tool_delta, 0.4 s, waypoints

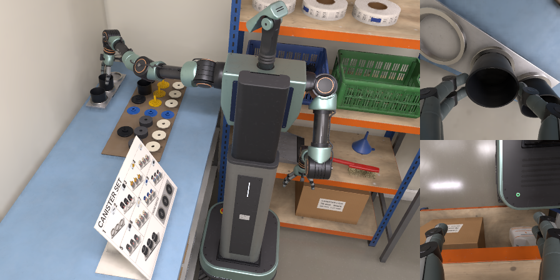R 516 1516 1388, 0 100 1, -99 0 17, 126, tips 0 -75 146, 12 74 147, -12 74 147. L -514 1135 1778, -24 97 -7, 32 1 -95, 70, tips 0 48 145, 12 -39 147, -12 -40 147. Base. Camera 2070, 2 66 75, 100 -3 0

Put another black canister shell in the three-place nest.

R500500500500500500500 L503500508500502500485t500496500i500505499m500502500 B500500500
